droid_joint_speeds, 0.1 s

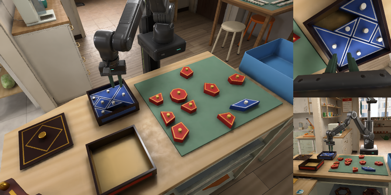R joints 46 50 66 0 64 -23, 432 -480 89, 0 0 -100, -39 -92 0, 26. Torso joints 473. Base. Camera 1046 -599 616, -64 28 -72, 45 89 -6

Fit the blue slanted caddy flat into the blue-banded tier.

[-0.39, -0.09, 0.20, 0.00, -0.10, 0.39, 0.76, 0.000, 0.000, 0.000, 0.00]
